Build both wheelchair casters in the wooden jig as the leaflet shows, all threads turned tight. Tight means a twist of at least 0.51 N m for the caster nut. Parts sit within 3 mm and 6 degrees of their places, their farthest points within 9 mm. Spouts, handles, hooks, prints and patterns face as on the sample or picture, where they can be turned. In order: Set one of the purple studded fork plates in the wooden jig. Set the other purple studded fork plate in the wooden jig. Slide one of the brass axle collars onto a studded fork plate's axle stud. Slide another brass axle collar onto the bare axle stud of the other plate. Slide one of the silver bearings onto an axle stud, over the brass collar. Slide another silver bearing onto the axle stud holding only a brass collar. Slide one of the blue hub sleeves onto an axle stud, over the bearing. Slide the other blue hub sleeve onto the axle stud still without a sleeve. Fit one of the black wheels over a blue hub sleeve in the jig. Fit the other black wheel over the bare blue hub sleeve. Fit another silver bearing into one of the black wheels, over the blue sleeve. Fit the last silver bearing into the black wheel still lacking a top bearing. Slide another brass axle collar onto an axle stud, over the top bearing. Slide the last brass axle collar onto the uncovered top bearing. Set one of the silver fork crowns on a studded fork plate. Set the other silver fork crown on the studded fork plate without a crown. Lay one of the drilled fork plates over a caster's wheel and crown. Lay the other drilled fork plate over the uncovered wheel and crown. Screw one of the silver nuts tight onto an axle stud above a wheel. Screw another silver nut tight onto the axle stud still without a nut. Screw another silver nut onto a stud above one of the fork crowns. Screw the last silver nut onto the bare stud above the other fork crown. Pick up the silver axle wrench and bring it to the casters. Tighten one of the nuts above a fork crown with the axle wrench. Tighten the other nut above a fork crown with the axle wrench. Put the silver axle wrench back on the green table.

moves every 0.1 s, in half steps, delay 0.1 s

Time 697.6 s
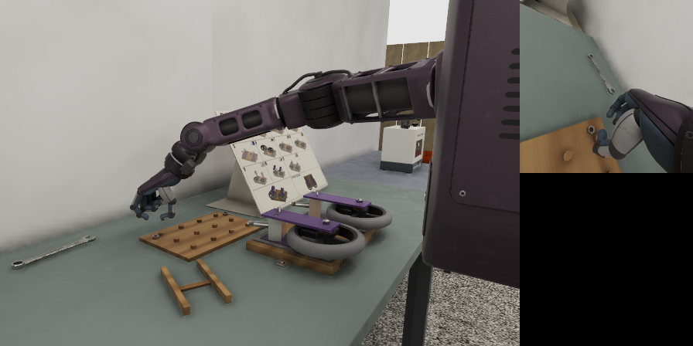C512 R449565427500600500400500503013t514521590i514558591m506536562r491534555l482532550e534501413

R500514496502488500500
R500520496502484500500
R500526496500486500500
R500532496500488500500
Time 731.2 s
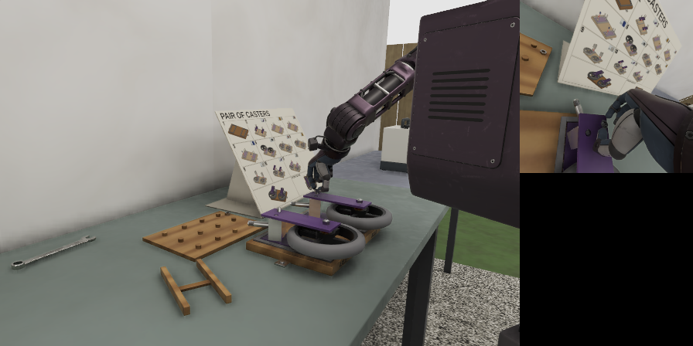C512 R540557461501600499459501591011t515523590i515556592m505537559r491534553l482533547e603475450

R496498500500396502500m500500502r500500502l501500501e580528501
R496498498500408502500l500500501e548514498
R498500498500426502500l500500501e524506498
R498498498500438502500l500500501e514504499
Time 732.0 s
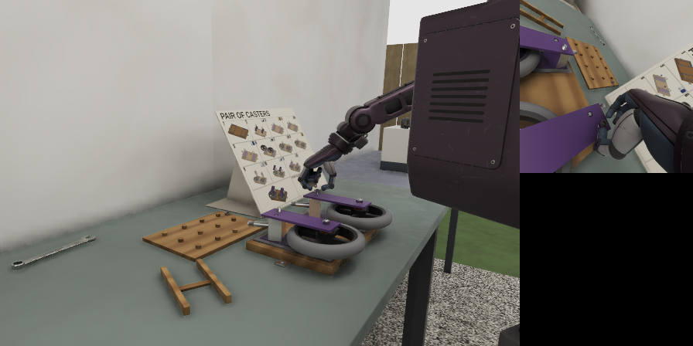C512 R539556462501600500400501506011t515523590i515556592m505537562r491534555l482532550e621484451

R498500496500440500500
R497500494500430502500
R497500494500416502500
R497500494500402500500e436530504
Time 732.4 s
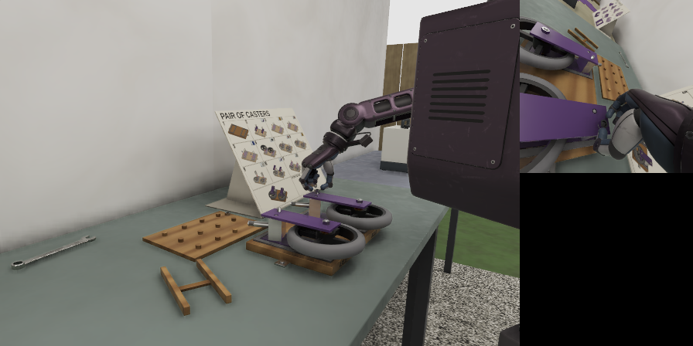C512 R539557461500600500411500454011t515523590i515556592m505537562r491534555l482532550e618497452

R497500494502390500500e412512502
R497500494502386500500e393496498
R499498494500422500500
R500496496500466500500
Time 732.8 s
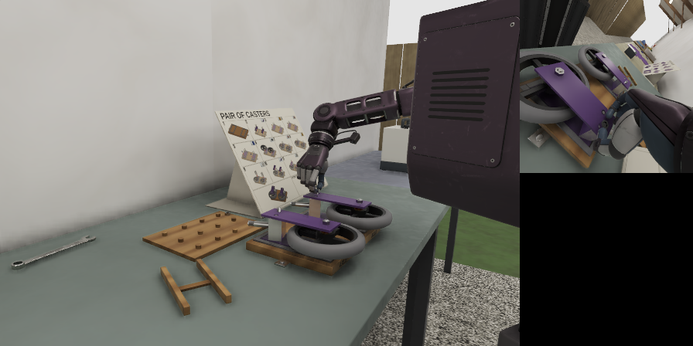C512 R539557460500600500458499409011t515523590i515556592m505537562r491534555l482532550e604498452

hold
hold
hold
R498500500502500498500t500505500i500495500e492492501
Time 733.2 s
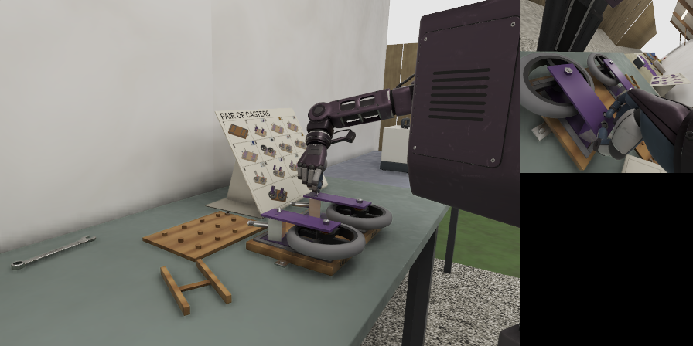C512 R539557460500600499465499406011t515523590i515556592m505537562r491534555l482532550e600498452

Re496484498
R500498498502500498500i500495500
R500500498i501495500
Ri501495500
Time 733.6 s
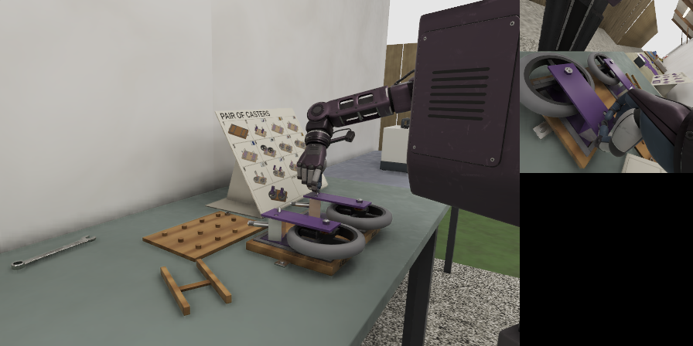C512 R539557461501600500465501406004t515528590i515551592m505537562r491534555l482532550e599496452

Rt500496500i501495500
Rt500499500i500498499
R500500498500508500500t500502499i500496497m500500499r500500499l500501499
R500500500502546500500t500504498i500496496m500500497r500500498l501500498e543488506
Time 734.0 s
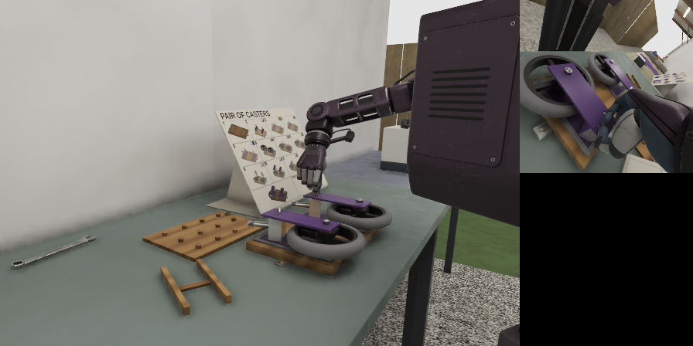C512 R539557460501600500465501406004t515526590i515549592m505537562r491534555l482532550e599496452

R498500502502588502500t501506498i501493497
R500498502502608502500m500500497r500500498l501500498
R502498502500608502500i502492496m500500497r500500498l501500498e578460497
R500500500500596502500r500500498
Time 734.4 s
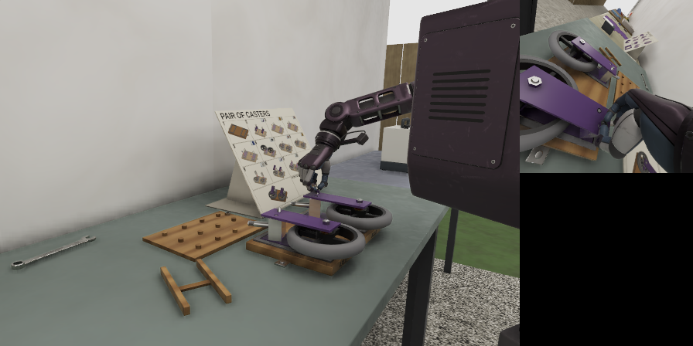C512 R539557461501600501418502442002t515528590i515549592m505537559r491534553l483533547e611493452

R500500500500582502500t500505498m500500497r500500498l500500498
R502500500500568502500r500500498l500500498
R502500498500556500500m500500498r500500498e487436489
R500500498500544500500m500500498r500500498l500501499e477446490
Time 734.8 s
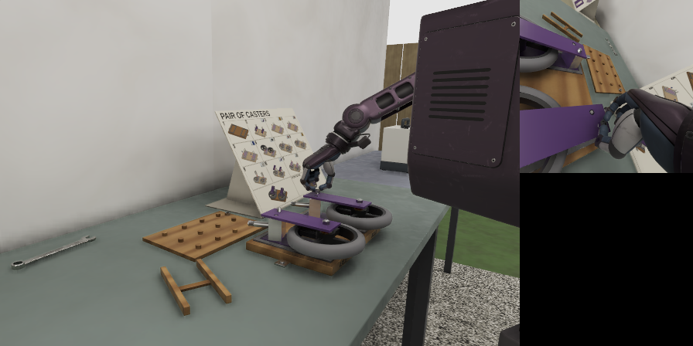C512 R539557462501600501400501494002t515527590i517548592m505537555r492534550l482533545e617480451

R500500498500534500500e465446487
R500500498500530500500e465452487
R502502496498534500500m500501499r500501498l500501499
R502502496498546500500
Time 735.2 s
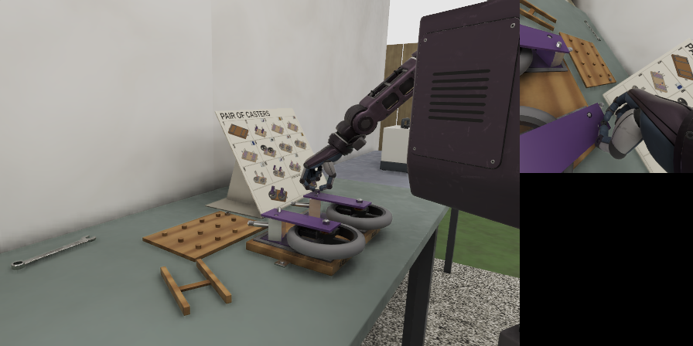C512 R539557462501600501402501519003t515527590i517548592m505537554r492534549l482534544e611469448

R502502498500560500500e554580517
R502500502502574502500
R502500502502588502500
R502500500502604500500e461532508
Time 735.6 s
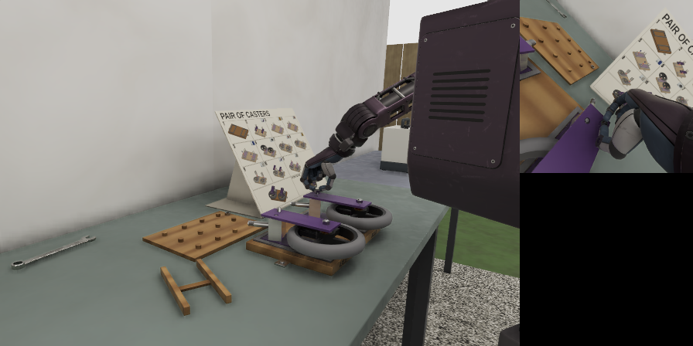C512 R540557462501600500420501560003t514527590i517548592m505538553r492535547l482534543e618480451

R502500498502612500500e428508504
R502500496502616500500e399472495
R502500496500618500500e374448479
R502500496502618500500e368438464
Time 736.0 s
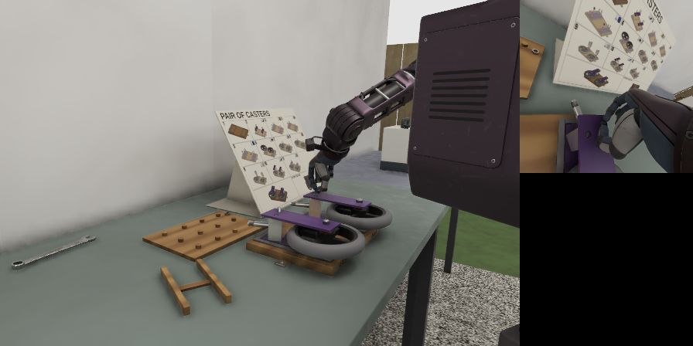C512 R540557461500600500485500599003t514527590i517548592m505538553r492535547l482534543e605482451

R502500496502590498500t502506498i500493496r500501499l500501500e403458467
R500500498502546498500
hold
R502500498
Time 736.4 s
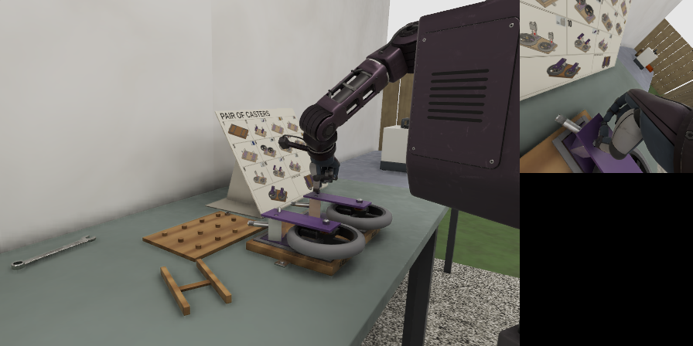C512 R540557461500600501535499594003t514527590i516548592m505538553r492536547l482535543e586473446

hold
R500500498t501505498i501495498
Rt500501499i500499499
R500498498t500499500i500501500
Rt499496500i499504500
R500498498500490500500t499494500i499507500
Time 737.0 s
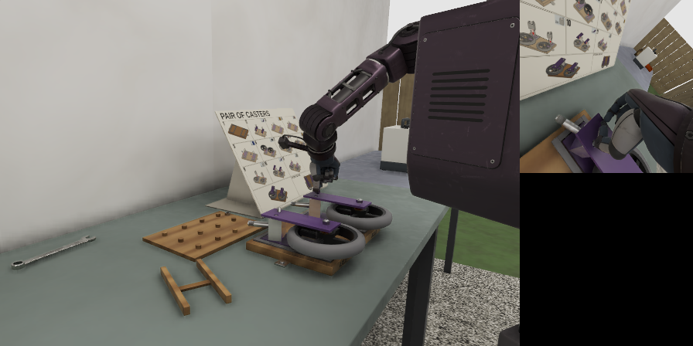C512 R540557461501600501535499594004t515526590i515548591m505538553r492536547l482535543e586473446

R498498500500450500500t500497500i499507500m500499504r500500501l500500502e528482503
R498500500500408500500m500498506r500498505l500498504
R498500498498388500500m500499506r500499504l501497504e594504522
R498500496498386500500m500500505r500499506l501498504e623544529
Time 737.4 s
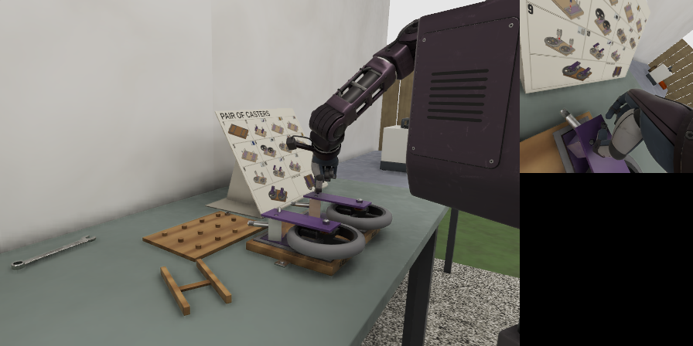C512 R540557462501600501503499600011t514522590i514555591m505537556r492535548l481535545e592471447

R498500500498384500500m500500504l500500502e627560523
R498498502500390500500r500499504l500500502e605550511
R496498500500400500500r500500502e570526502
R496500496500414500500e542514498
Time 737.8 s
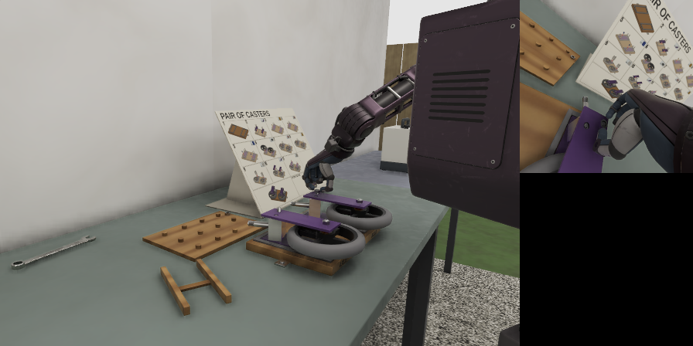C512 R540557462502600500430501571011t515522590i514556592m505536562r492534554l482533548e615479451

R496500496500428502500l500500501e522506498
R498498500500438502500e514506499
R498498500500446502500e512518501
R498498498500450500500e512534503
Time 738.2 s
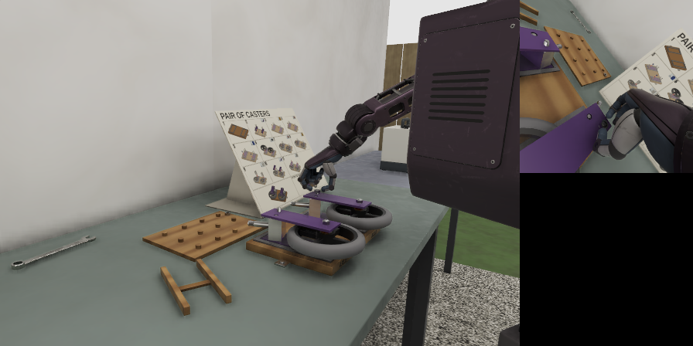C512 R540557462501600501402501520011t515522590i514556592m505536562r492534555l482533550e621482451

R498498496500450500500
R498500496500446500500
R498500496500438500500
R498500496500426498500
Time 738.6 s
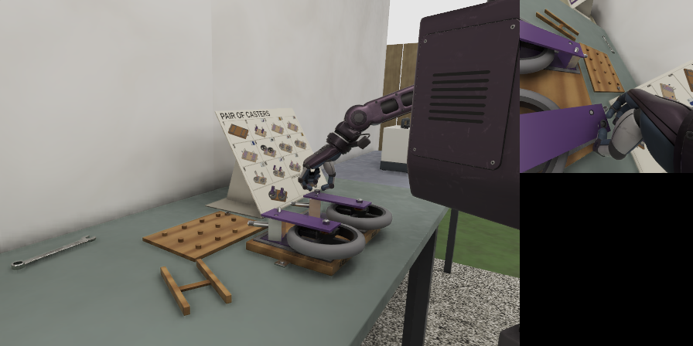C512 R539557462501600501401501484011t515522590i514556592m505536562r492534555l482533550e621492451

R497500494500410498500e452540504
R497500494500398500500
R497500494500390500500e408510500
R499500492500396500500e401488497
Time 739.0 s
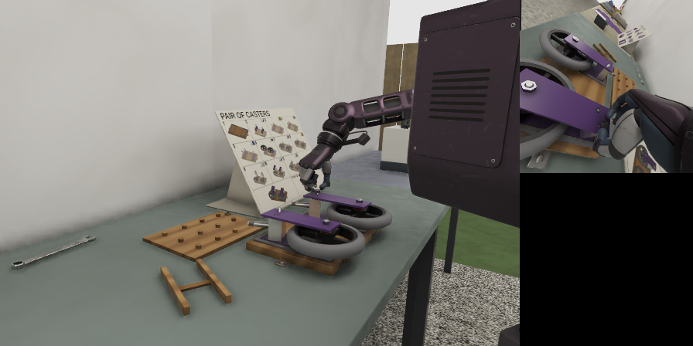C512 R539557461501600501425501434011t515522590i514556592m505536562r492534555l482533550e613498452

R499498494500434500500e431482496
hold
R502498500
hold
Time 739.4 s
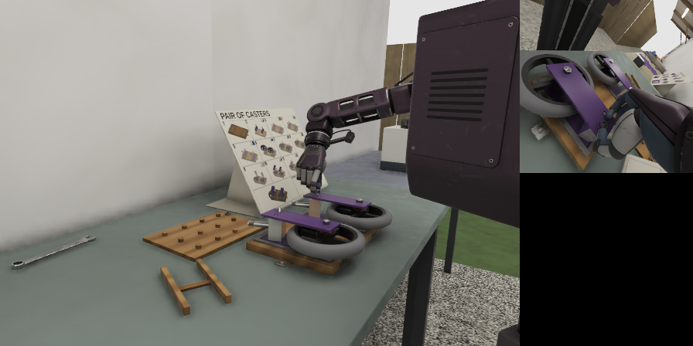C512 R539557460500600500465500406011t515522590i514556592m505536562r492534555l482533550e599497452

Rt500501500i500499500
Rt500505500i501495500
R500498498
Ri501495500
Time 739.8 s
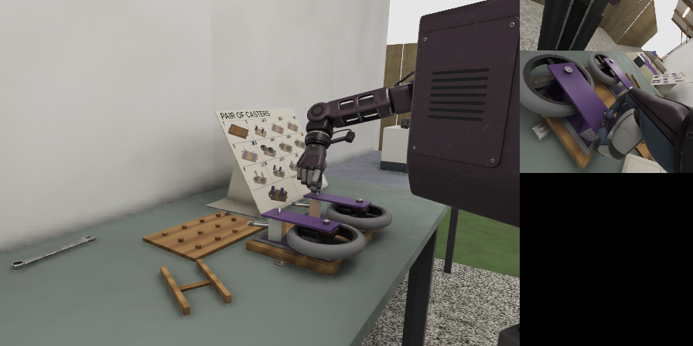C512 R539557461500600500465500406009t515523590i515555592m505536562r492534555l482533550e599496452

Ri500495500
R500500498t500501500i500495500
Rt500497500i501495500
Rt500499500i500498499
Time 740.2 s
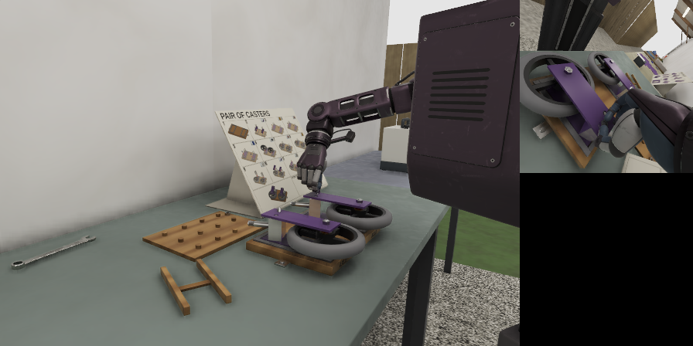C512 R539557461500600500465501406002t515527590i515549592m505536562r492534555l482533550e599496452

Rt500502498i501496497m500500498r500500498l501500498
R500502500500528500500t500503499i500497497m500500497e522490504
R500502502502572500500t500504499i501495498r500500498
R500500502502602500500t501505499i501494498m500500497r500500498l500500498
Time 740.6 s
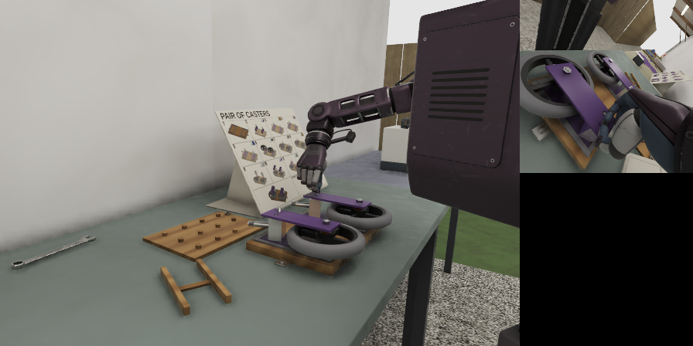C512 R539557461501600501459501409003t515527589i515548591m506536561r492534554l482533549e601496452

R502500502500612502500m500500497r500500498e584460498
R502500502500602502500t501506498i501493497r500500498l500500498
R502500502500588502500m500500497r500500498l501501498
R502500502500574502500i501492496r500500498
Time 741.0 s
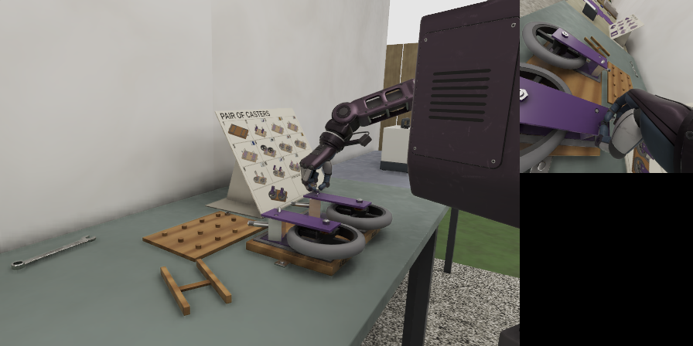C512 R539557461501600501409502459002t515528590i515549592m506536557r492534552l482533547e616488452

R500500500500562502500m500500497r500500498l500501498e491434489
R500500500500548500500r500500498
R500500500498536500500t500506497m500501498r500501498l500500498e469446489
R502500500500528500500e465450487
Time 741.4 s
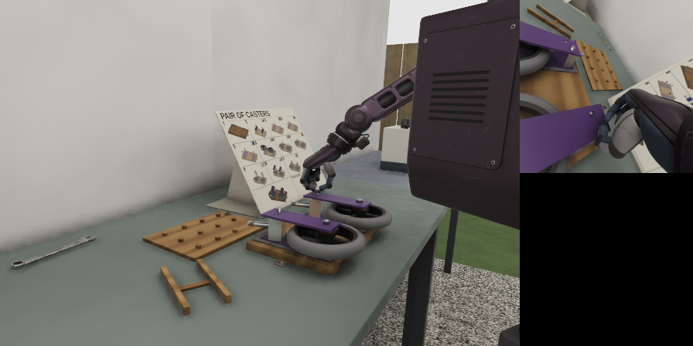C512 R539557462501600501400501503002t515527590i515548592m506536554r492534549l482534544e615475450

R502500498500524500500e475468490
R501502494498530500500e514512503
R502502496498544500500m500501500r499501499l500501500
R504502500502560500500e560588519
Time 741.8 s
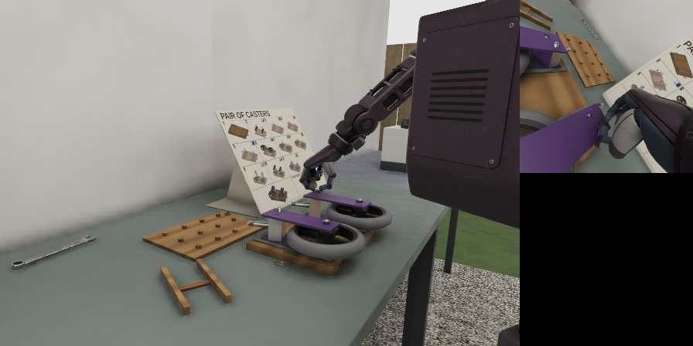C512 R539557461501600500404501526003t514527590i515548592m506537553r492535548l482534543e614472449

R504502500502574500500
R504500500502588502500
R504500498502602502500e463534507
R502500498500610500500e430506504
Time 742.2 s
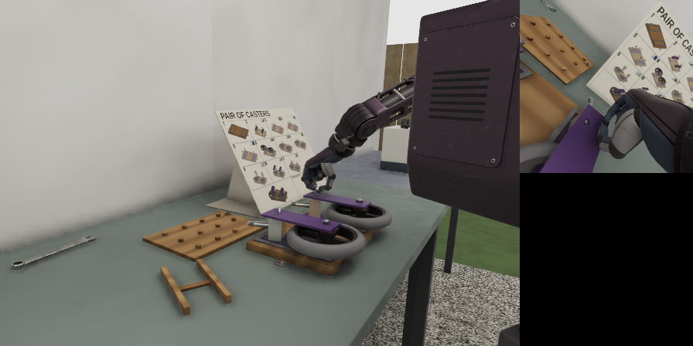C512 R540557462501600500425500567003t515527590i515548592m506538553r491536547l482535543e618483451

R502502496500616500500e395472495
R501502494500618500500e376446481
R501502494502616498500e368438466
R502500496502588498500e401456467
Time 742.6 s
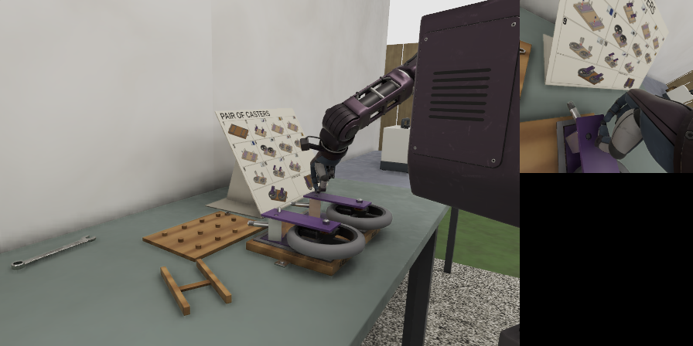C512 R540557461500600500496500600003t515527590i515548592m506538553r491536547l482535543e599479450

R500500496502544500500
R500500498
hold
hold
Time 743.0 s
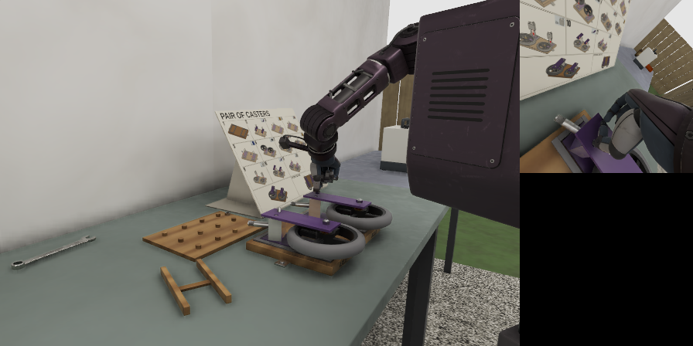C512 R541557461500600501535499594003t515527590i515548592m506538553r491536547l482535543e587474446

Rt500505498i501496498e493490495
R500498498t500501499i500499499
Rt500499500i500501500
R500498498500494500500t500496500i500504500
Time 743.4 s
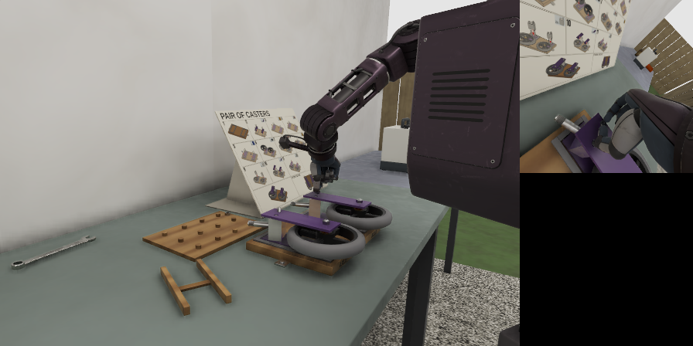C512 R541557461500600501535499594004t515527590i515548592m506538553r491536547l482535543e586472445

R498498500500456500500t500494500i499507500e524486504
R498500500498412498500t500497500i499507500m500499504r500499504l500498502
R498500498498388498500m500500505r500499503l500499504e599512525
R498500498498386500500m500500505r500498504l500499503e629550533
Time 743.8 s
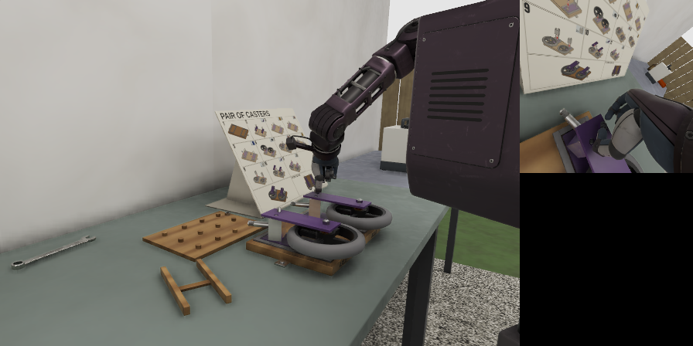C512 R540557462501600500505500600011t515522590i515554592m506538554r491535548l482534543e591470446

R498500500500386500500m500500505r500499504l500500502e629562525
R498498500500388502500r500499504l500500501e609550510
R496498498500398502500m500499504r500500503l500500501e576528501
R496498498500412500500l500500501e544516498
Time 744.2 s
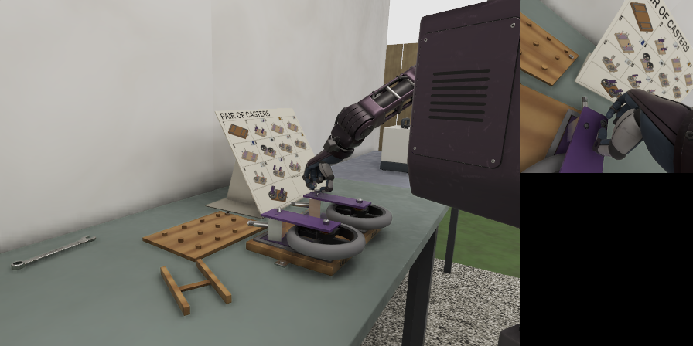C512 R540557461502600500431501572011t515523590i514556592m506537560r491534553l482533547e615480451

R496500498500426500500r500500501l501500501e522508498
R496500500500438502500l501500501e514508499
R498498500500446502500l500500501e514520501
R498498498500450500500l500500501
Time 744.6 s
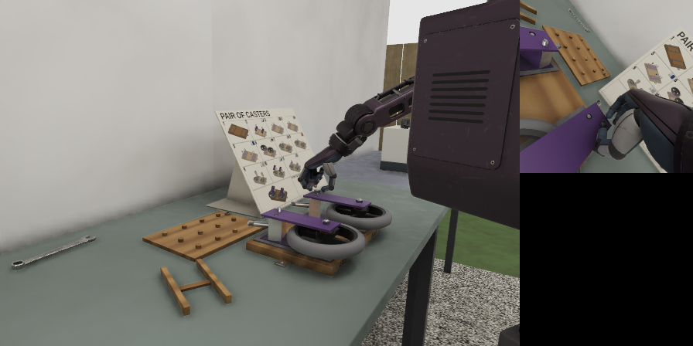C512 R539557462501600501402501522011t515523590i514556592m506537562r491534555l482533548e621483451

R498500498500450500500l500500501
R498500496500446500500
R499500494500438500500l500500501
R499500494500428500500
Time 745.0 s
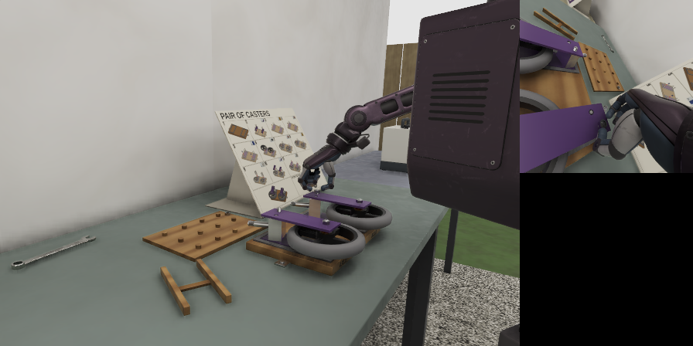C512 R539557462501600500400501490011t515523590i514556592m506537562r491534555l482533549e622489451

R497500494500412500500
R495500494500398500500e428530504
R497500494500390500500e406510502
R497498494500392500500e395494497
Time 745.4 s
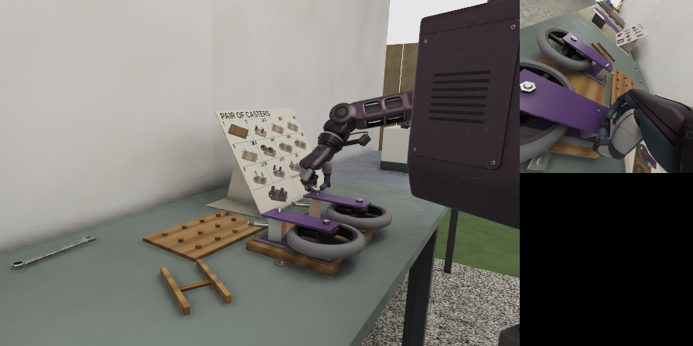C512 R539557461500600500423501436011t515523590i514556592m506537562r491534555l482533550e613499452

R500498496500430498500
R500496498502472498500
hold
R502500498
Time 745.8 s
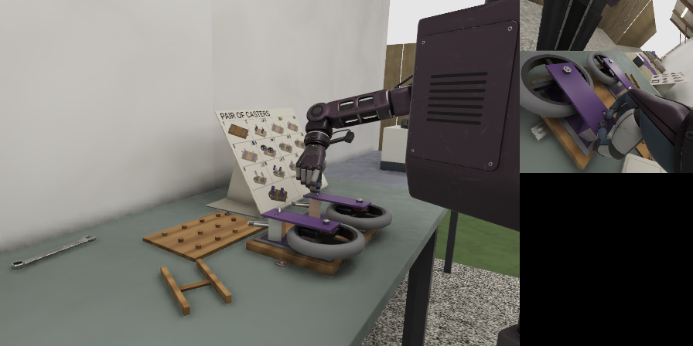C512 R539557461500600500465500406011t515523590i514556592m506537562r491534555l482533550e599498452

hold
Rt500505500i501495500e496492500
hold
R500500496500500502500i501495500
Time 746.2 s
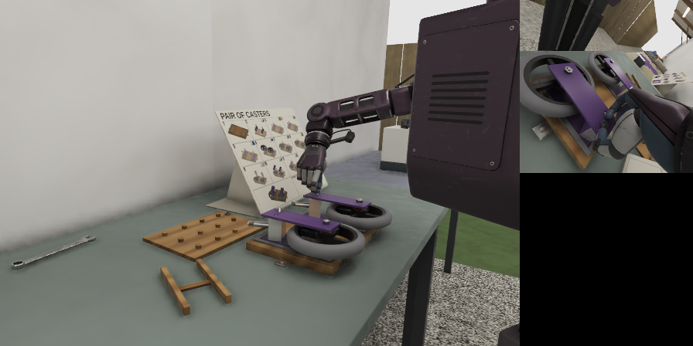C512 R539557461501600500465501406010t515523590i515555592m506537562r491534555l482533550e599497452

Ri501495500e502490500
Rt499497500i500495500
Rt500497500i500495500
Rt500500499i500499499
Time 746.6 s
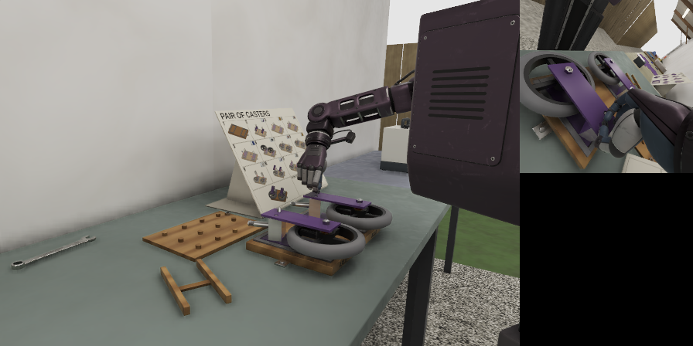C512 R539557460500600500465500406003t514526590i516549592m506537562r491534555l482533550e599495452

Rt501504499i501497498m500500498r500500499l501500499
R500500500502524500500t501505498i501496496m500500497r500500497l501500498
R500500502502568500500t501506498i501494496
R500500502500600500500m500500497l501500498
